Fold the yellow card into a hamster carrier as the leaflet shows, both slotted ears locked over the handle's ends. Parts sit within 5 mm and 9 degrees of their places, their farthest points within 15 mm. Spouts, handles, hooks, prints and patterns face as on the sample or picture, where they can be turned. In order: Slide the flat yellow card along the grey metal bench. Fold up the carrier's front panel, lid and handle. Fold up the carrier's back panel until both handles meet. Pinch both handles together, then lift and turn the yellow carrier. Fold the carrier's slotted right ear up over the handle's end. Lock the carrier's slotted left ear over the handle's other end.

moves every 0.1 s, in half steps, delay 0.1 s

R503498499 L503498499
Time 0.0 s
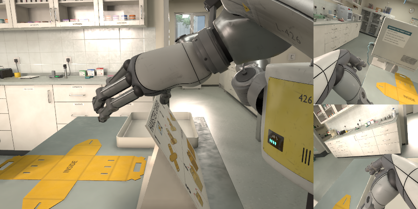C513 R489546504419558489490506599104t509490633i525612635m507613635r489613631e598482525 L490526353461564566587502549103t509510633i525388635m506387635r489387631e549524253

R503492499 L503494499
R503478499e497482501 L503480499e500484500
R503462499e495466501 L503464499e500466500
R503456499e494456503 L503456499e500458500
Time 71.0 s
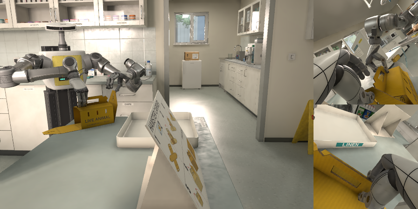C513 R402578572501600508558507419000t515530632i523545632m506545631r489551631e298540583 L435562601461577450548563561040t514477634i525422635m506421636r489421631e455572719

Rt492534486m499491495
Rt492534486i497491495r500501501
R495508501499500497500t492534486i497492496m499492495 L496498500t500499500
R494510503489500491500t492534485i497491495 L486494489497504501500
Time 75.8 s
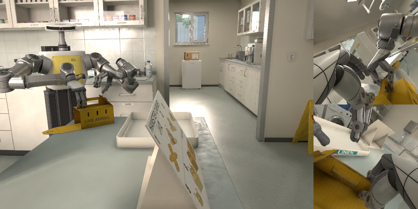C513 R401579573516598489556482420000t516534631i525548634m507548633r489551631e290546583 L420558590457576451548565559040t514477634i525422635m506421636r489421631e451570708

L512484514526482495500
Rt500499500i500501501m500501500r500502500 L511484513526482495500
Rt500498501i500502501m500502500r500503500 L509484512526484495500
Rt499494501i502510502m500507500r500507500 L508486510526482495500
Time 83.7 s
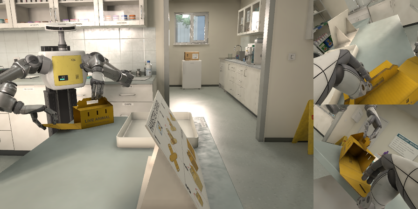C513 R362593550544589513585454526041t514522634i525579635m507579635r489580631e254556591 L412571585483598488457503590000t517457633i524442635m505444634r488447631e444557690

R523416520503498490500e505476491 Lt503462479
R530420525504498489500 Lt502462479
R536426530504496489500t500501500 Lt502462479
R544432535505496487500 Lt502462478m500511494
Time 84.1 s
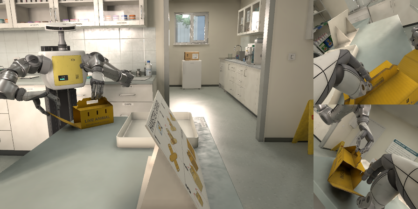C513 R368577555550585516581448526041t514522634i525579635m507579635r489580631e255552590 L412571585483598488457503590000t517457633i524442635m505444634r488447631e444557690

R549438538504496486500 Lt502462478
R554444542504496486500t500501500 Lt502462479m501511494
R557452545504496486500 Lt502462479
R561462550505494487500e539510493 Lt501462479
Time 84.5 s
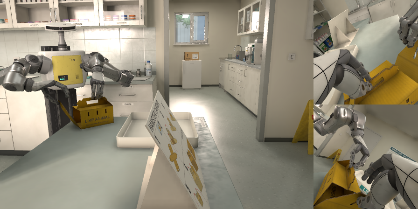C513 R380565563557579520575439527040t514522634i525579636m507579635r489580631e260552588 L412571585483598488457503590000t517457633i524442635m507444635r488447631e444557690

R564470549506496485500e542512492 Lt501462479
R561478546504498489500 Lt501462479
R548486537 Lt501462479
R536490530499500497500 Lt501462479
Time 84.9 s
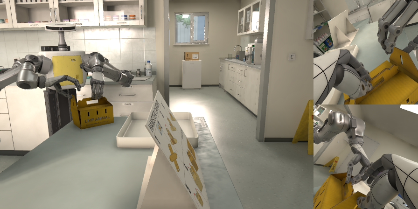C513 R392560572562575524570433526040t514523634i525579636m507579635r489580631e267554587 L412571585483598488457503590000t517457633i524442635m507444635r488447631e444557689

R528498523 Lt501462478
R524502519 Lt501462479
R522504518 Lt501462479
R522506518 Lt501462479
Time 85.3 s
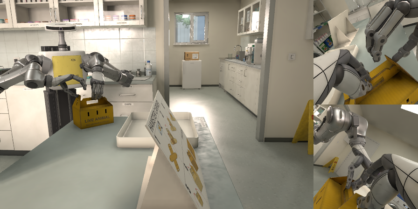C513 R398560576563574524569433526041t514522634i525579636m507579635r489580631e270554587 L412571585483598488457503590000t517457633i524442635m507444635r488447631e444557689

R520508517 Lt501462479
R515508514 Lt501462479
R510506511 Lt500462479
R507502509 Lt500462479
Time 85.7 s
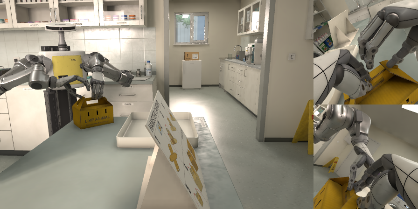C513 R401562578563574524569433526041t514522634i525579636m507579635r489580631e272555587 L412571585483598488457503590000t517457633i524442635m507444635r488447631e444557689

Lt500462479r501506497
R501496503 Lt500462479
R496490500 Lt500462479
R490482497e499488497 Lt500462479
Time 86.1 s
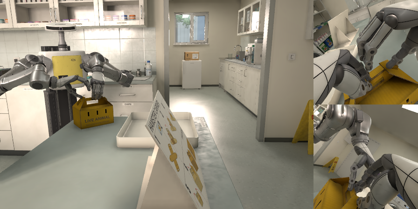C513 R401562578563574524569433526040t514522634i525579635m507579635r489580631e272555586 L412571585483598488457503590000t517457633i524442635m507444635r489447631e444557689

R489476496 Lt500462479
R492478498 Lt500462479
Lt500462479
Lt500462479
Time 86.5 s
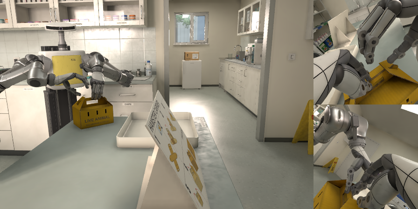C513 R399558577563574524569433526040t514523634i525579636m507579635r489580631e271553586 L412571585483598488457503590000t517457633i524442635m507444635r489447631e444557689

Lt500462479
Lt500462479
R490492501499502502500 Lt499480491i499512495m499506497r500503498
R476482497500506504500 Lt500501500i500501500m500501500r500501500
R465474493500508504500 Li500499500m500499500r500499500
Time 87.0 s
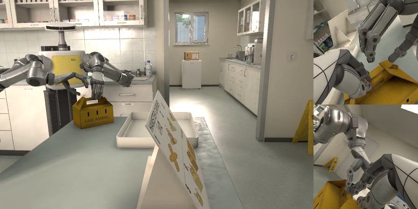C513 R397557576562575522571434525040t514523634i525579635m507579635r489580631e268551586 L412571585483598488457503590000t517458634i524442635m507444635r489447631e444557689

R460472493499508506500 Lr500499500
R462472494499508506500 Lt500499500i499499500m500499500r500498500
R462472494497508505500 Li500499500m500499500
R462472494497510505500 Lt500503500i500495500m500494500r500495500
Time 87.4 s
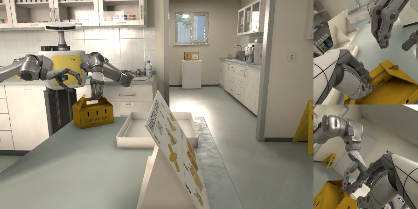C513 R389552574560578518575437521040t514523634i525579636m507579635r489580631e260544587 L412571585483598488457503590002t517460634i524440635m507442635r489445631e444557689

R462474494499510506500 Lt499508500i500490500m500487500r500488500
R462474494499508506500e469464505 L500476504499498502500t498512500i501488500m499486500r500482501
R463472492499508506500e468464507 L503438506498494503500t498512500i501488500m499488500r500488500
R463472492499508506500e470464508 L508414521494496503500t498511500i501489500m499490500r500487500
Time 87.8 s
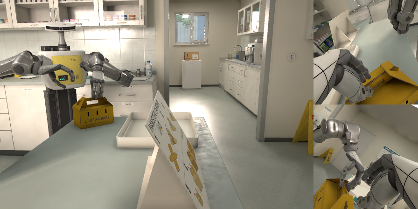C513 R380546571558580513579441517040t514523634i525579635m507579635r489580631e251536588 L412565585482598487455503589026t515471634i524428635m507428635r489429632e444555689

R464472495499508506500e469466509 L517414542487500502500i500493500r500491499
R467476497499508506500e476474509 L527432565484506500500i500497500
R476482497498506503500 L534450580479512499500
R486490501499504502500 L536464589476516497500m500499500
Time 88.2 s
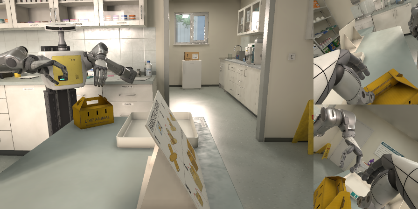C513 R373542570556583509582444513040t514523634i525579636m507579635r489580631e245529590 L417550597481595477458514590039t514477634i525421635m506422635r489421631e452553698

L538470592474518496500
R499496502 L534472580479516497500e541520592
L524480561485512498500
L514488539491508499500
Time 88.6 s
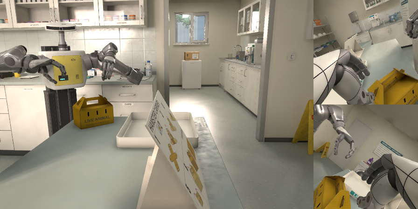C513 R373541570555583508582444512040t514523634i525579636m507579635r489580631e244529591 L424545612481591464469529590040t514478634i525421635m506421635r489420631e461558717

hold
L501498505
L501498503500500500500
L501498503
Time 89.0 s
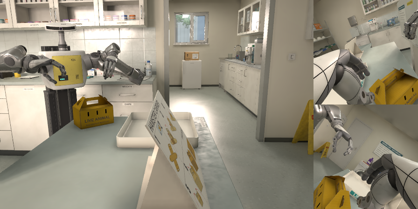C513 R373542569555583508582444512040t514523634i525579635m507579635r489580631e244529591 L424544614480591463470531590040t514478634i525421635m506421635r489420631e462559719

hold
hold
hold
hold
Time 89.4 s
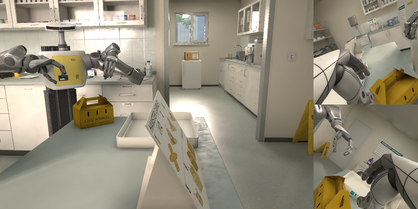C513 R373541569555583508582444512040t514523634i525579636m507579635r489580631e244529591 L425544614480591463470531590040t514478634i525421635m506421635r489420631e462559719

hold
hold
hold
hold
